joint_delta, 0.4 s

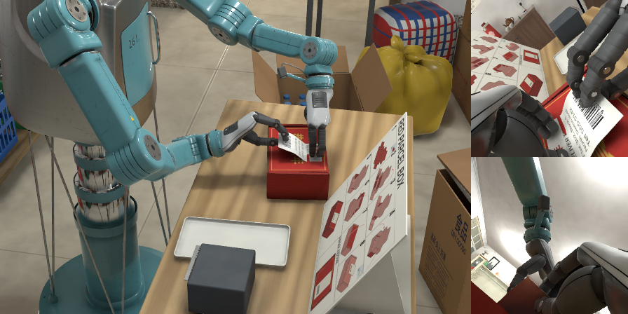R joints 43 24 -99 91 -76 -84 117, 482 -47 112, 93 14 -34, 33 5 94, 2, tips 14 37 124, 21 54 125, 4 54 125. L joints 58 -2 -43 54 57 -69 -45, 557 -37 88, 0 1 -100, -24 97 1, 26, tips 15 -26 124, 21 -66 125, 4 -67 125. Torso joints 328. Base. Camera 660 -1488 1020, -16 82 -55, 98 20 0

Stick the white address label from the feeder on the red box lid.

R501500500500501501500522t501486500i500509500m500509500 L498499499492500503495501t499499501i501497500m499498501 B500500500
